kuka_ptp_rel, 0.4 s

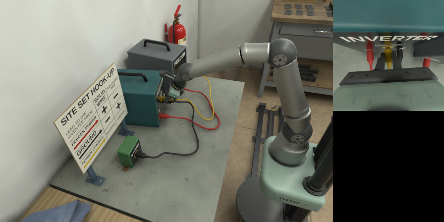R joints -3 17 -3 99 -10 32 -5, 646 -10 122, 53 -9 -84, 17 -96 21, 19. Torso joints 356. Base. Camera 271 820 857, 31 -67 -67, -93 -36 -7

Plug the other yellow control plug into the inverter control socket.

PTP_REL {A1 -0.12, A2 1.66, A3 0.07, A4 -2.22, A5 0.01, A6 0.62, A7 0.14}
GRIP(0.0)
